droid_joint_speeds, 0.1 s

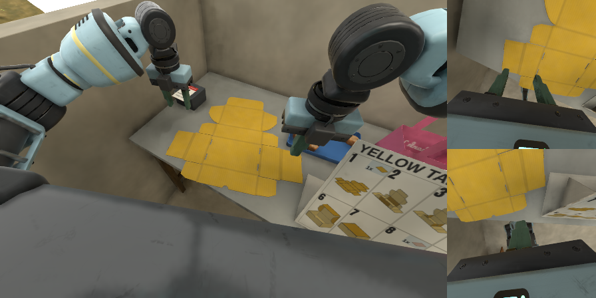R joints 136 36 -99 121 108 -85 87, 388 -124 243, -1 -1 -100, -7 -100 1, 0. L joints 106 38 -71 91 84 -104 47, 545 223 204, 0 0 -100, -8 -100 0, 52. Torso joints 432. Base. Camera 171 12 530, 55 9 -83, 16 -99 0

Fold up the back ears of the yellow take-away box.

[-0.03, 0.01, -0.02, -0.03, -0.04, 0.00, -0.05, 1.00, -0.01, -0.02, -0.01, -0.06, -0.02, 0.02, -0.04, 0.89, 0.001, 0.000, 0.000, 0.00]
